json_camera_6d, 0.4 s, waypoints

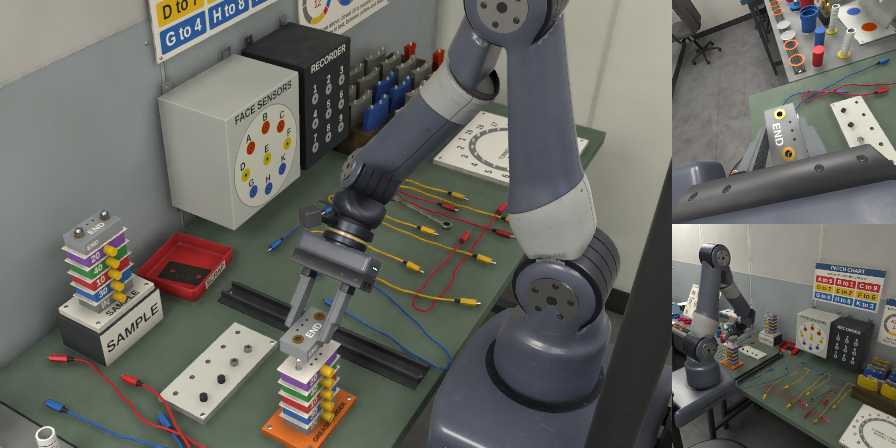R -36 140 1087, -38 92 -6, -85 -32 42, 43. Base. Camera 943, 1 -81 -59
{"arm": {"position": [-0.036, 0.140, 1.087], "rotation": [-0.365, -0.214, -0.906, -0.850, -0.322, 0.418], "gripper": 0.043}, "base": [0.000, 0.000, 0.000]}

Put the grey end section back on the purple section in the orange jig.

{"arm": {"position": [-0.036, 0.144, 1.089], "rotation": [-0.362, -0.215, -0.907, -0.850, -0.323, 0.416], "gripper": 0.035}, "base": [0.000, 0.000, 0.000]}
